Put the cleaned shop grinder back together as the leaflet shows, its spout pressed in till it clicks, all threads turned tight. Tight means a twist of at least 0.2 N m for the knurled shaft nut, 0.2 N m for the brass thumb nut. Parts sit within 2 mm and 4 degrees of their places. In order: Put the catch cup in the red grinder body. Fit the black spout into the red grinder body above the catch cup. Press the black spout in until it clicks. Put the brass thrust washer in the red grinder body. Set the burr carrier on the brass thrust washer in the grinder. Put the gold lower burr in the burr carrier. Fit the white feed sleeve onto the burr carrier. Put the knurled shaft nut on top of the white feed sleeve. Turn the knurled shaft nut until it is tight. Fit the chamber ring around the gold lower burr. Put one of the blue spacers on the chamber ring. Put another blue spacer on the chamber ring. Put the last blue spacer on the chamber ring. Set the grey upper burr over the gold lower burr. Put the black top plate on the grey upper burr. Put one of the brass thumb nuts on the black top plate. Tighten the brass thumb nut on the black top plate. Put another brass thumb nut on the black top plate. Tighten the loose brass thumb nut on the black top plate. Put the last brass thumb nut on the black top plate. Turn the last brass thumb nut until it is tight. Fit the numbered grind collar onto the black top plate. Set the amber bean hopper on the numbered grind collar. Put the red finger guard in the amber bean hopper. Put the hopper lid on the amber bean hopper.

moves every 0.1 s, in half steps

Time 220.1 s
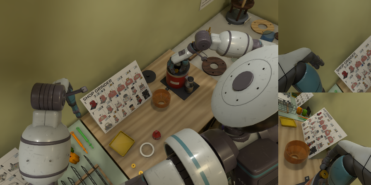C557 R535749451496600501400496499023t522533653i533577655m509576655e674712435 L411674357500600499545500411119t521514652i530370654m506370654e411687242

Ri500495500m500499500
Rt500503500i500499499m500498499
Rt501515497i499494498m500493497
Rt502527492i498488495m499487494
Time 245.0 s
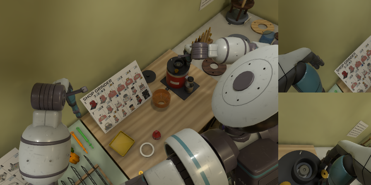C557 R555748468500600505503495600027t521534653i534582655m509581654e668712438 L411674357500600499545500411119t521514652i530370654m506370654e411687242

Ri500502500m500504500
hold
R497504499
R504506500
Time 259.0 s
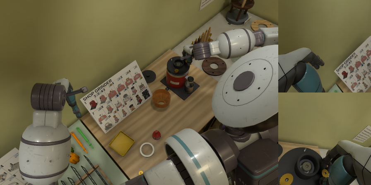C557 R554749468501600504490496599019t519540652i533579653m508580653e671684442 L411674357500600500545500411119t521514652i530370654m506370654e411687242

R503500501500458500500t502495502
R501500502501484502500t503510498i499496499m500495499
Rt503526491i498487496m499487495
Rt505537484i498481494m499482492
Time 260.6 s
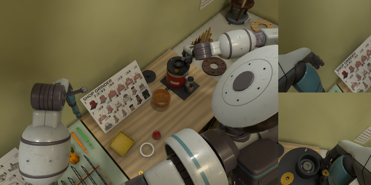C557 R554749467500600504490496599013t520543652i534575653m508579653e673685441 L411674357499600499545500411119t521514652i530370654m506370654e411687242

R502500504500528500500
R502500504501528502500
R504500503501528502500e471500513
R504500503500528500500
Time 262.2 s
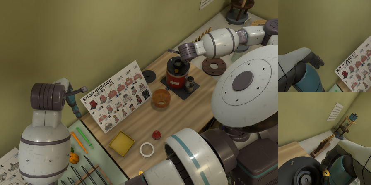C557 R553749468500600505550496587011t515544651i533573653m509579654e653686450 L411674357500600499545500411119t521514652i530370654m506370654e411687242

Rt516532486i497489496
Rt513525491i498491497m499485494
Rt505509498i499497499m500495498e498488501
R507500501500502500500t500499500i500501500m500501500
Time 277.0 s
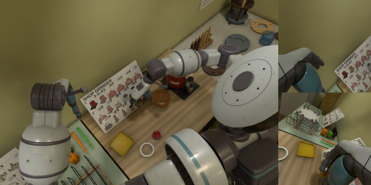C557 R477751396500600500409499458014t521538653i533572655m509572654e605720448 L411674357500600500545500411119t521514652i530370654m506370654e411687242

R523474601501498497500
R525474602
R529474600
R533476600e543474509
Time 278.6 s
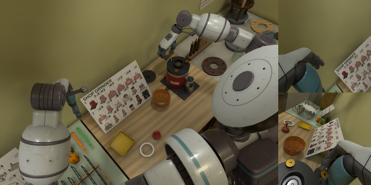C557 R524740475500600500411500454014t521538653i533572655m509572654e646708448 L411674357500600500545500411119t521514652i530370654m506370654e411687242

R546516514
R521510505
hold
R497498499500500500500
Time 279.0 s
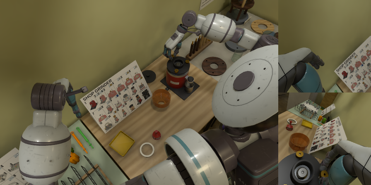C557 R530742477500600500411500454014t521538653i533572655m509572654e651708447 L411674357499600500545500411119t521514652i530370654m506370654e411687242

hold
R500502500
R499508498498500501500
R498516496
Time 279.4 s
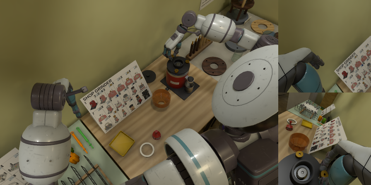C557 R530743477500600499411500454014t521538653i533572655m509572654e651709447 L411674357499600499545500411119t521514652i530370654m506370654e411687242

R498516496498500501500
R499514498
R500514500
R500516500
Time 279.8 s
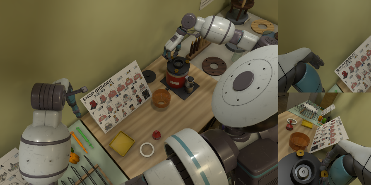C557 R529746476499600499411499454014t521538653i533572655m509572654e651710446 L411674357500600499545500411119t521514652i530370654m506370654e411687242

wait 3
Rt503514497i499493498m500495498
Rt501505499i500498499m500498499
Rt500499500i500501500m500501500
hold
Rt500499500i499501500m500501500
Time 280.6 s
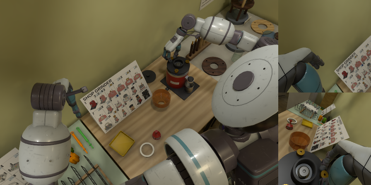C557 R529748476499600499411499454018t521535653i533574655m509574654e651711446 L411674357500600499545500411119t521514652i530370654m506370654e411687242

Ri500501500m500501500
Rt500497500i500503500m500503500
Rt500494500i500509500m500509500
Rt501495500m500510500
R500500500t501499500m500506500
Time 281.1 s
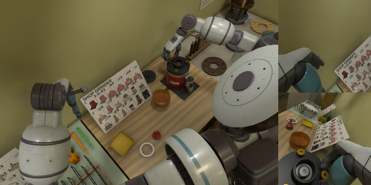C557 R529748476499600499411499454032t521530653i533582655m509583654e651711446 L411674357500600499545500411119t521514652i530370654m506370654e411687242

Rt501502500m500501500
R503502501499500503500t500503500
R499504507498500505500
R476504536498500505500
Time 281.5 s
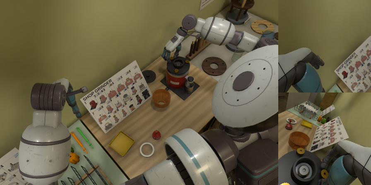C557 R530748477497600498411497454029t521533653i533583655m509583654e651712445 L411674357500600500545500411119t521514652i530370654m506370654e411687242

R456502553
R470502503e477496508
R504500439
R552496424
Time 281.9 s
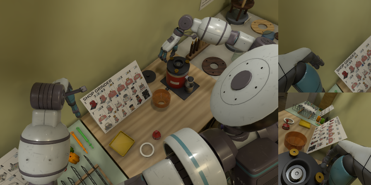C557 R525749476496600498411496454031t509531652i533583655m509583654e648712447 L410675358500600499545499411119t521514652i530370654m506370654e411687242

R581496452
R557498508t516503501
R504500566t510503500e476494511
R451504578t505502500i500494499m500495499e429494524
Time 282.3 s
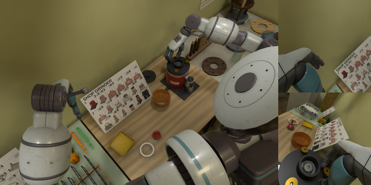C557 R532748479496600498411495454033t523534653i535588656m509588656e655712444 L412674356499600500545500411119t521514652i530370654m506370654e411687242

R425506554t501500500m499489497e416498525
R451504490t497499500i499492498m500497499e466502509
R501498429i500498500e529504491
R553494421i500501500e576502477
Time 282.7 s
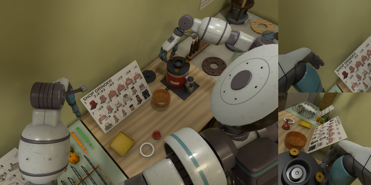C557 R526749476496600498411496454029t509532652i534581654m509582654e648712447 L411675358500600499545499411119t521514652i530370654m506370654e411687243

R580494450e585496472
R553500510t516505501i500501500m500501501e539496488
R503502569e473498510
R452504580t504502500i500494499e426500524
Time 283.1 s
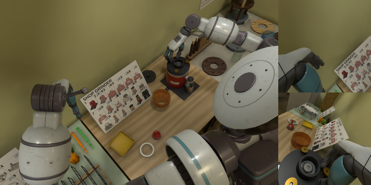C557 R532748479496600498411495454033t524534653i535588656m509587656e655711444 L412674356499600500545500411119t521514652i530370654m506370654e411687242

R426506553t499500500m499490498e416500525
R450504488i498493499m500497499e465502510
R501498429i499499500e529504491
R554494423t499500500e576500477
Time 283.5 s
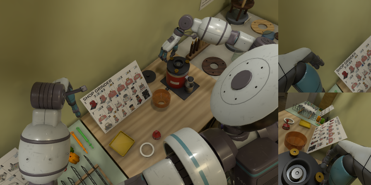C557 R526748476496600499411496454029t509532652i533582655m509582654e648712447 L411675358500600499545499411119t521514652i530370654m506370654e411687243

R580496450m500501500
R551500511t515504501
R501502570t507502500
R451504578m499496499
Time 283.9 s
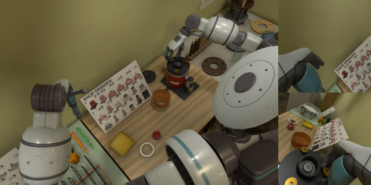C557 R532748479496600498411495454034t523534653i535588656m509587656e655712444 L412674356499600500545500411119t521514652i530370654m506370654e411687242

R425506551t499500500m499490498e416496525
R453504489i499493499m500497499e467496511
R502496431t498500500i500498500
R553496421i500500499m500501500
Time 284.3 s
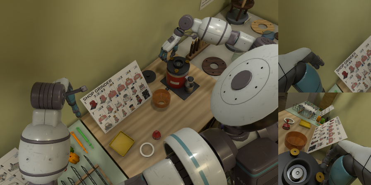C557 R525749478497600498411496454028t515533653i534581655m509581654e648712447 L411675358500600499545499411119t521514652i530370654m506370654e411687243

R578494451i500501500
R553500510t516505501
R501502570t509503500e473496510
R451504581t505502500i500494499e427494525
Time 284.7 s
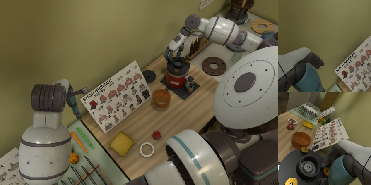C557 R532748479496600498411495454033t524534653i535588656m509587656e655712444 L412674356499600500545500411119t521514652i530370654m506370654e411687242

R426504553t499500500m499490498e416496525
R453504489i498493499m500497499e465502510
R499498430i499499500e529504491
R551496422e575502478
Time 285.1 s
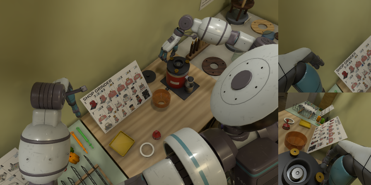C557 R526749476496600499411496454030t509531652i533583655m509582654e648712447 L411675358500600499545499411119t521514652i530370654m506370654e411687243

R578494451m500501500
R553500510t516504501
R503502569t508503500
R452504580
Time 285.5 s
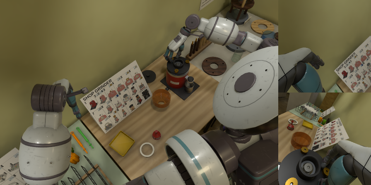C557 R532748479496600498411495454033t523534653i535588656m510588655e655712444 L412674356499600500545500411119t521514652i530370654m506370654e411687242

R425504554t499500500m499490498e416496525
R451504490i499493499e465496510
R500498432i500498499m500499500e529502491
R554496423e575502478
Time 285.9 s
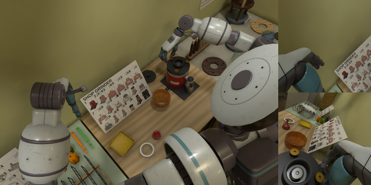C557 R526749476496600499411496454030t509532652i533583655m509581654e648712447 L411675358500600499545499411119t521514652i530370654m506370654e411687243

R578494451i500501500m500501500e586496474
R553498510t516503501
R503502569t507502500
R452504580i500494499
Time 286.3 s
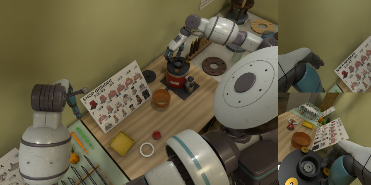C557 R532748479496600498411495454034t522534653i535588656m510588656e655712444 L412674356499600500545500411119t521514652i530370654m506370654e411687242

R425506554t501500500m499490498
R451502490t499500500i499493499e465498510
R499498430i500499500m500499500e532496492
R552494424t499500500m500501500
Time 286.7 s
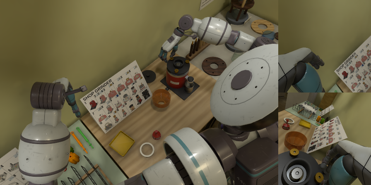C557 R524749478497600498411496454028t516532653i534581655m509581654e648712447 L411675358500600499545499411119t521514652i530370654m506370654e411687243

R580496450m500501500
R553498510t516504501
R503500569t508502500
R452504580t504501500
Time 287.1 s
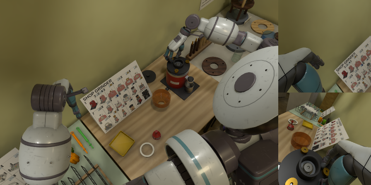C557 R532748479496600498411495454033t523534653i536587656m510588656e655712444 L412674356499600500545500411119t521514652i530370654m506370654e411687242

R425506554t501500500m499490497e416496525
R451504490t498500500i498493498m500497499
R500496432i499498499
R554496423i499500500
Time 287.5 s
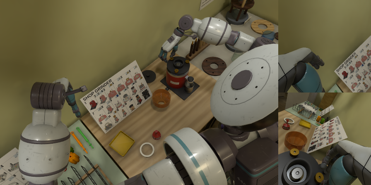C557 R526749476496600498411496454029t508532652i533581654m509582654e648712446 L411675358500600499545499411119t521514652i530370654m506370654e411687243

R578494451i500501501
R553498510t516504501e540492490
R507500564t509503501e481492510
R477504546t506502500i500494498e466496514
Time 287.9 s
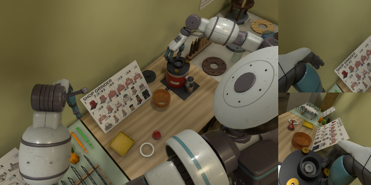C557 R533748478496600498411495454032t523534653i534585656m510590656e655711444 L411674356499600500545500411119t521514652i530370654m506370654e411687242

R470506503t499500500i500497499m498489498
R483502486m499493499
Rm500499500
R499500498t498500500m500501500
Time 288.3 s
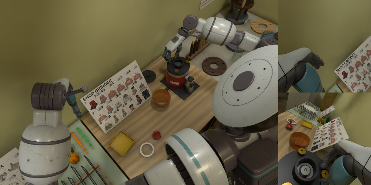C557 R530748476496600498411496454027t522534653i534581654m509581654e653711445 L412674357499600499545500411119t521514652i530370654m506370654e411687242

Ri500501500
Rm500501500
hold
R497500506t501500500
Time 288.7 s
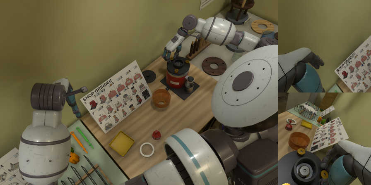C557 R530748476496600498411496454028t521534653i534582654m509582654e652711445 L411674357500600499545500411119t521514652i530370654m506370654e411687242

R473500535
R453502552
R470502503
R505502438e535500490
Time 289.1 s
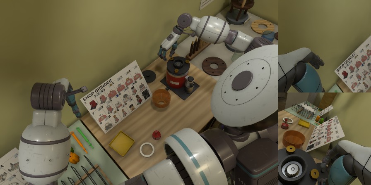C557 R523749481496600497411496454028t522534653i534582654m509582654e645712447 L411675358499600499545500411119t521514652i530370654m506370654e411687242

R553498426
R581496452t506502500
R557498508t516503501
R506500565t510503500
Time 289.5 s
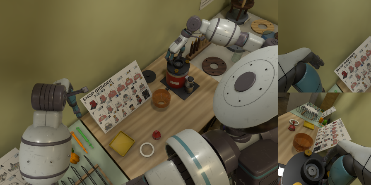C557 R534748474496600498412495454034t520534653i534587655m510589656e657712443 L412674356499600500545500411119t521514652i530370654m506370654e411687242

R451502578t506502500i499494499e429496524
R424504557t501500500m498489497e417494527
R451504493t497499500i498493499e465500510
R499500430i500499500m500499500e531504490
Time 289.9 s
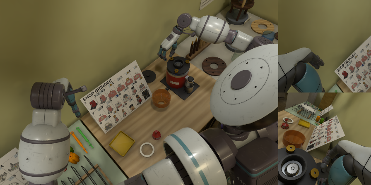C557 R524749480497600497411496454027t522534653i533581654m509581654e645712447 L410675359500600499545499411119t521514652i530370654m506370654e411687242

R554494423m500501500
R583494451
R555498509t516504501
R506502562t507503500
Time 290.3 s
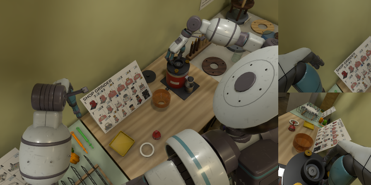C557 R535748473496600499411495454034t519533653i534588656m510586655e658712443 L412674357499600500545500411119t521514652i530370654m506370654e411687242

R477504546t504502500m500498499
R471504504499500498500t500506499i499496499m499489497
R483502489502486499500t500512497i498493498m499491497e479496507
R496502493503474501500t500517495i499491497m499491497e473496510
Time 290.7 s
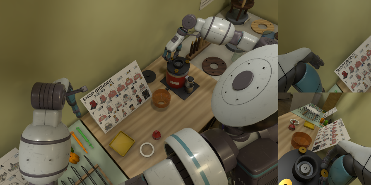C557 R530748477496600498415496448019t523540652i533579654m509580653e651712445 L411674358499600499545500411119t521514652i530370654m506370654e411687242

R501500497501480502500t502524492i499488496m499489496
R497500499500492500500t503529489i498486496m500488496
R497500499500496500500i498489497
Rt503529488i498487496m500487495
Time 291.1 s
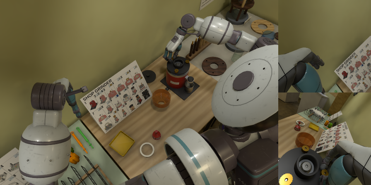C557 R531749477496600498419496442013t523543651i533576653m509577652e649712446 L411674358499600499545500411119t521514652i530370654m506370654e411687242

Rt503529488i498486496m499486495
hold
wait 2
R497500499499502498500
R497500499499504498500
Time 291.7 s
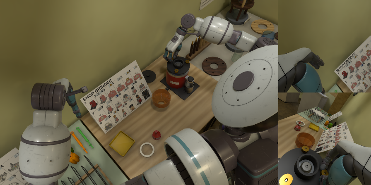C557 R531748477496600498419496442013t522543652i533576654m508576653e649712446 L411674357499600499545500411119t521514652i530370654m506370654e411687242

R496502497500506500500
R497502499500508500500
R497500499498516501500
R497502499498524501500
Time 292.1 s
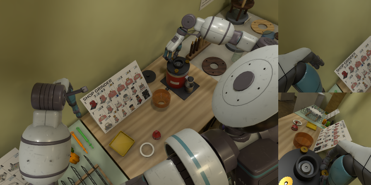C557 R531748477496600498415496448013t521543652i533575654m508576653e651712446 L411674357499600499545500411119t521514652i530370654m506370654e411687242

R497502499500528500500
R497500499500528500500
R497500499498528501500
R496502500498530501500t508530488i498489496
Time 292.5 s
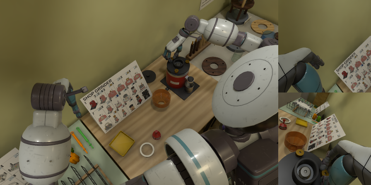C557 R531748476496600498406496466012t518543651i533574653m508577653e656712444 L411674357500600500545500411119t521514652i530370654m506370654e411687242

R496500500500530500500e524490494
R496500502500530500500
R496500502498530501500t510531487m500485493
R496500502498530501500
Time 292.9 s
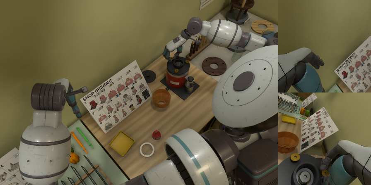C557 R531748476496600498401496484012t518543651i534574653m508578653e661710442 L411674357499600500545500411119t521514652i530370654m506370654e411687242

R496500502500530500500
R496500502500528500500
R496500502500518500500t512531487
hold
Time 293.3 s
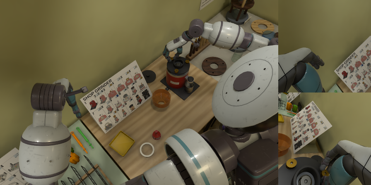C557 R531748476496600498400496503013t517543651i534574653m509578653e664710441 L411674357499600500545500411119t521514652i530370654m506370654e411687242

hold
Rt511524492i498492497m499487495
Rt504508498i499497499m500496498
Rt500499500i500501500m500501500
R497500504500502500500
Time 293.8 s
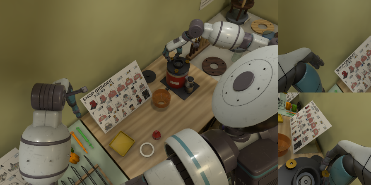C557 R530748476496600498400496504016t516541652i534574653m509579653e664710441 L411674357499600500545500411119t521514652i530370654m506370654e411687242

R497500504500500500500t501500500i500502500m500501500
Rt501500500m500501500
R499500503500496500500t501499499i500503500m500503500
R499500503500488500500t501498499i500503500
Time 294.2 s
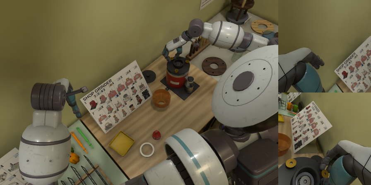C557 R530748476496600498400497501020t516539651i534577653m509582653e663710441 L411674357499600499545500411119t521514652i530370654m506370654e411687242

R499502503501466502500i500503500m500501500
R498502501501444502500m500499500
R499502503501434502500t501498501e449502519
R499500503502430499500t503497502i500501501m500500501
